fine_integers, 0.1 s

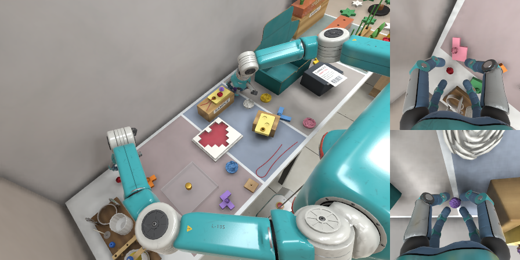R 612 -131 20, 33 -10 -94, 76 61 20, 30, tips 0 -22 123, 21 0 123, 0 21 123, -21 0 123. L 621 465 81, 29 17 -94, -15 -96 -22, 52, tips 0 33 123, 33 0 123, 0 -33 123, -32 0 123. Base. Camera 110 453 822, 48 -30 -82, -67 -74 -12
61233,-13116,1965,12428,24966,813,2970,0,-2173,12337,2133,0,12273,0,2136,12275,-2134,0,12273,62080,46499,8104,-29056,2704,-4091,5173,0,3260,12287,3288,0,12348,0,-3253,12324,-3239,0,12321,0,0,0

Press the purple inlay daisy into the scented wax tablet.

61230,-13115,1957,12429,24968,810,3007,0,-2182,12336,2217,0,12309,0,2218,12309,-2219,0,12309,62352,50872,7144,-28866,2079,-4090,5192,0,3269,12285,3253,0,12341,0,-3179,12314,-3210,0,12341,0,0,0
